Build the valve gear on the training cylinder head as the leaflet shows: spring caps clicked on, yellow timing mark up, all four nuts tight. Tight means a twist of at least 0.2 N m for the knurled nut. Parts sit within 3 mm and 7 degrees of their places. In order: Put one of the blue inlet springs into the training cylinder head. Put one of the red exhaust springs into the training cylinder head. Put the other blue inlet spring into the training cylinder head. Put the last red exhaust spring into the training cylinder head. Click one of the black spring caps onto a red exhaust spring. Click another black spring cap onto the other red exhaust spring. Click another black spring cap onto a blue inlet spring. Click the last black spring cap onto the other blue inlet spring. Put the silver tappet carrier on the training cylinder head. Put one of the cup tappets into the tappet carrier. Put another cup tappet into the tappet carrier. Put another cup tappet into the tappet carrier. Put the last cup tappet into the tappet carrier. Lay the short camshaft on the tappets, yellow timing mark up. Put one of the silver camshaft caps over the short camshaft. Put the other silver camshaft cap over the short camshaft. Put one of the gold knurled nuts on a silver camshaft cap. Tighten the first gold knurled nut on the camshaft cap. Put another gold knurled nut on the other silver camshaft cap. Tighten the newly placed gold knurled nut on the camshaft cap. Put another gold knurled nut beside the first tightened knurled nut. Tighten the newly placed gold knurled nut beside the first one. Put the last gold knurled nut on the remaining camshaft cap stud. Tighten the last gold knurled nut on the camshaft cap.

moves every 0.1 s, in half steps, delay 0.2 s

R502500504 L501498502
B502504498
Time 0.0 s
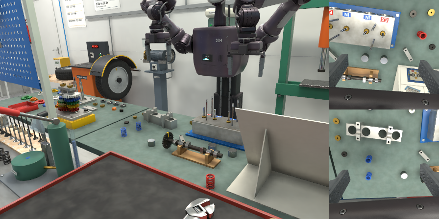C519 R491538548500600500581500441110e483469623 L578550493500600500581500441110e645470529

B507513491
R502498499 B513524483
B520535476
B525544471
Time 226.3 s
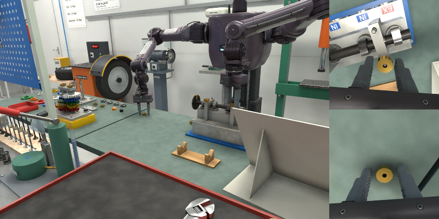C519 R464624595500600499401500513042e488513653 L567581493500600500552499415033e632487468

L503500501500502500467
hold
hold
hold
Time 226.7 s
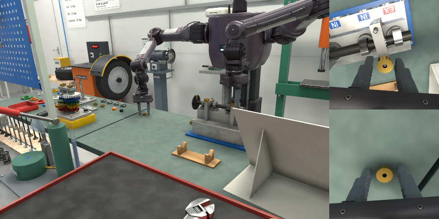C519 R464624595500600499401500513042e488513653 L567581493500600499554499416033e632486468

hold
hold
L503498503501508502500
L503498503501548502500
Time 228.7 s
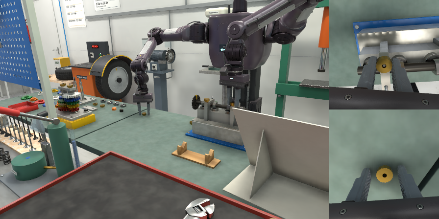C519 R464624595500600499401500513042e488513653 L568581493500600500441500581023e629473474

L501500502500614500500e498506496
L501500502500614500500
L501500502500614500500e497504499
L501500502500614500500e498508496
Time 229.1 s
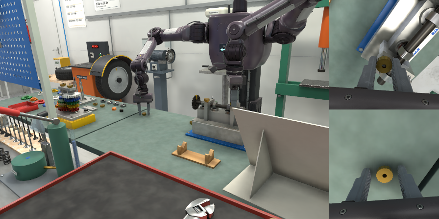C519 R464624595500600499401500513042e488513652 L568581493500600500513500599023e629472475

L501500502500614500500
L501500502502614499500e497506497
L501500502502614499500
L501500502500614500500
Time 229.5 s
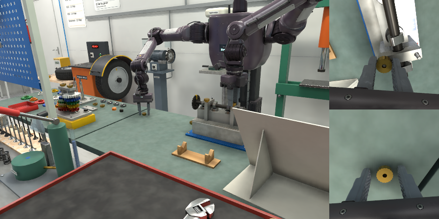C519 R464624595500600499401500513042e488513653 L568581493500600499590500544023e629472475

L502500504500606500500
L502500504500566500500
hold
hold
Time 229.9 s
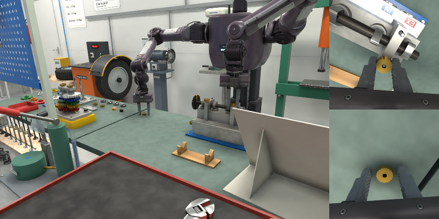C519 R464624595500600499401500513042e488513653 L568581493500600500594500467023e629471476

L503500503500500500500
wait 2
L503500503500498500515
L502500504500498500510
hold
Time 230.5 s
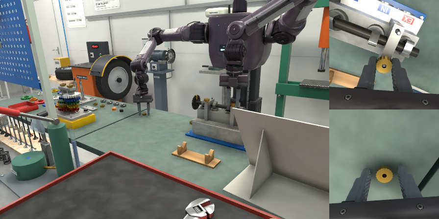C519 R464624595500600499401500513042e488513653 L567581493500600500593500463023e629471476

L503498501500492500500
L504498498500454500500
L504500498500412500500
L504500500500394500500
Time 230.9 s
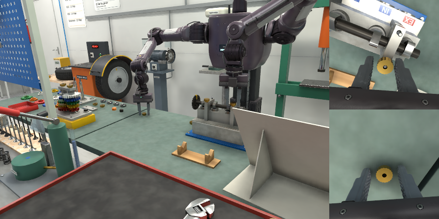C519 R464624595500600499401500513042e488513653 L567581493500600500593500464033e628471476

L503500501500390500500
L503500501500390500500e500516491
L503498501498390501500
L503498501498390501500
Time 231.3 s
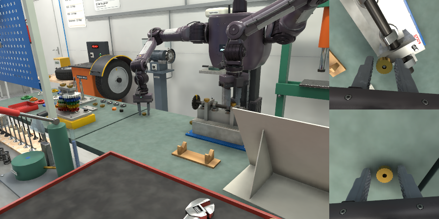C519 R464624595500600499401500513042e488513653 L567581493500600500593500538033e630476473

L504500500500390500500
L504500498500390500500e503516492
L503500501499392503500
L503498501498392501500
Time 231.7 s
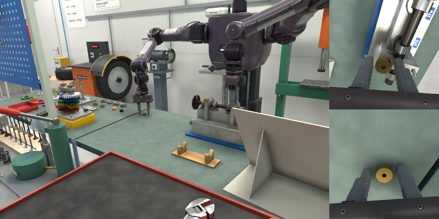C519 R464624595500600499401500513042e488513653 L567581493501600500533500594033e631480471

L503498501500390500500e499518492
L503500501500390500500
L504500500500390500500e499516494
L503500501498392501500
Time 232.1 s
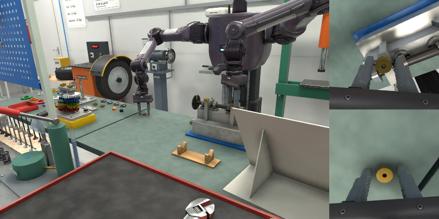C519 R464624595500600499401500513042e488513653 L567581493500600500452500588033e631483469

L503500501498392501500e498508496
L503498501501390502500e497494503
L503498501501390502500e499494503
L504498500500390500500
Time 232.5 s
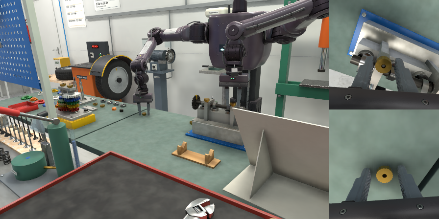C519 R464624595500600499401500513042e488513653 L567581493500600499403500524033e632486468

L504500500500390500500e496502500
L502500499500390500500e493490503
L503498501500392500500
L503498501500392500500e498512496
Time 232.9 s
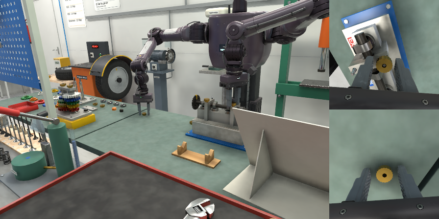C519 R464624595500600499401500513042e488513653 L567581493500600500418500443033e632486468

L504500500500398500500e497494503
L504500500500436500500
L503498501
hold
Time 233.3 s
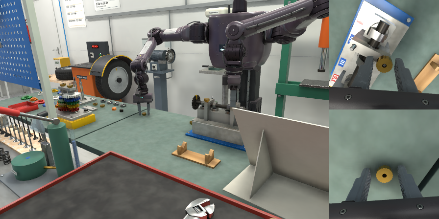C519 R464624595500600499401500513042e488513653 L567581493500600500484500401033e632485468

L503500501500500500500
hold
hold
L504498500500500500467
hold
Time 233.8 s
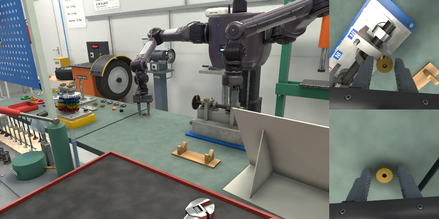C519 R464624595500600499401500513042e488513653 L567581493501600500494500400033e632485469

hold
L503500501
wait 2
L503500501501508502500
L503500501501548502500e496486506
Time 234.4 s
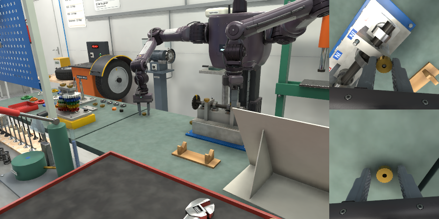C519 R464624595500600499401500513042e488513653 L568581493501600500494500400023e632485469

L503500501500590500500
L503500501500608500500
L503500501500610500500
L503500501500612500500e491480509
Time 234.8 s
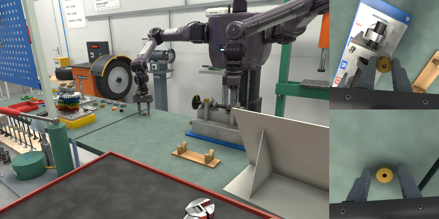C519 R464624595500600499401500513042e488513653 L567581493500600500459500409023e632483470

L503500501500612500500
L503500501500612500500
L503500501500612500500e491478513
L503500501500612500500
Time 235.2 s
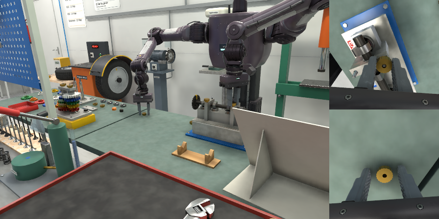C519 R464624595500600499401500513042e488513652 L568581493500600500405500470023e631479471

L503500501500612500500
L503500501500612500500
L503500501499612498500e486480513
L501498502499610498500e491494504
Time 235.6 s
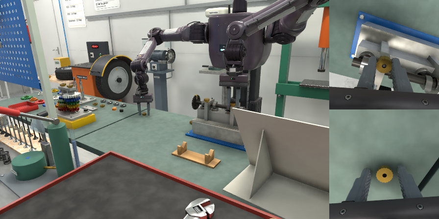C519 R464624595500600499401500513042e488513653 L568581493500600500410500543023e630475473

L501498502500610500500
L501498502500612500500e496500500
L501498502500614500500e497504497
L503498501500614500500
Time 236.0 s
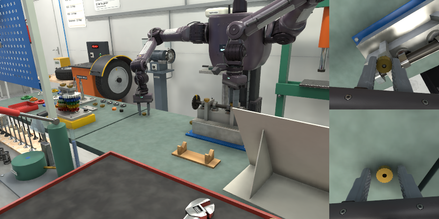C519 R464624595500600500401500513042e488514653 L568581493500600500482500598023e629473475

L503498501500614500500e498500501
L503498501500614500500
L504500500502614499500e496496502
L504500500500614500500e499508494
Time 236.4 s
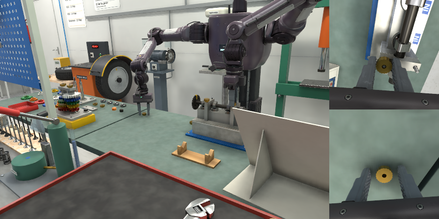C519 R464624595500600499401500513042e488513653 L567581493500600499563500578024e629473475

L503500501500606500500
L502500499500566500500
L502498499500526500500
hold
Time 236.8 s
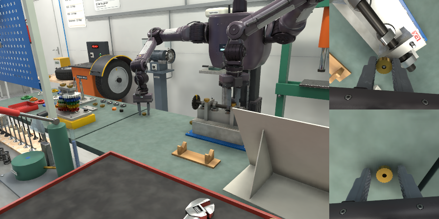C519 R464624595500600499401500513042e488513653 L568581493500600500600500507024e629473474

hold
R503498501500500500460 L503498501500500500518
R503498501500498500460
R503498501500500500460
L503498501500502500500
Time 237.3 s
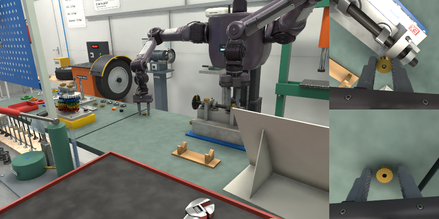C519 R464624595500600499401500513042e488513653 L568581493500600500600500497023e629472475

hold
R503498501501498502465 L503500501500500500500
hold
R504496498500500500500 L504496500
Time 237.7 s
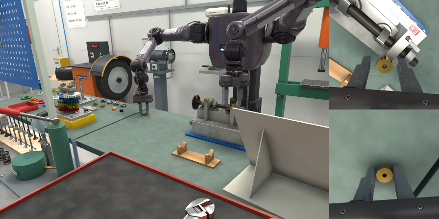C519 R464624595500600499401500513024e488513653 L567581493500600500600500496041e629472475

R509486496 L504480500
R517474490 L504466498
R531466477500488500500 L507470490500494500500
R546462466500474500500 L509484481500482500500
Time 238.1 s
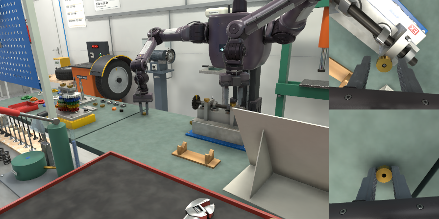C519 R465623594500600500401500513023e488513653 L567579493500600500600500496041e630472475

R559456456500462500500 L509492472500458500500
R568450447500454500500 L510496469500434500500
R573448443500452500500 L510498469500424500500
R574448445500452500500 L510500469498422501500
